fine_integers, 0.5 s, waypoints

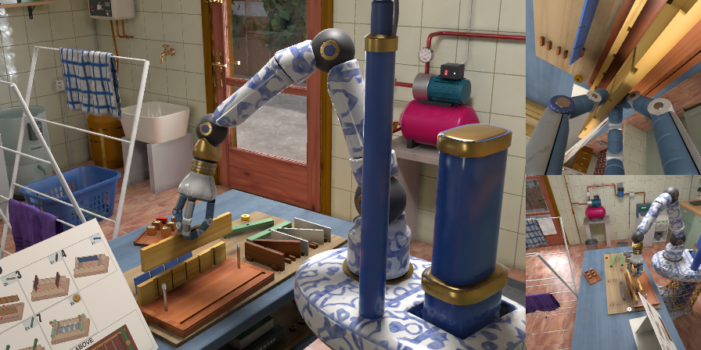R 376 307 167, -2 34 -94, -98 -20 -6, 7, tips 0 -16 147, 6 7 144, -6 7 144. Base. Camera -812 1000 785, 75 -58 -33, -62 -78 -2
37609,30671,16731,-22207,18014,3368,686,0,-1560,14674,623,688,14359,-634,695,14378,0,0,0

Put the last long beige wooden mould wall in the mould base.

28307,28513,19291,-22323,18011,3107,0,0,-186,13984,-229,-69,13767,211,-73,13784,3,5,0
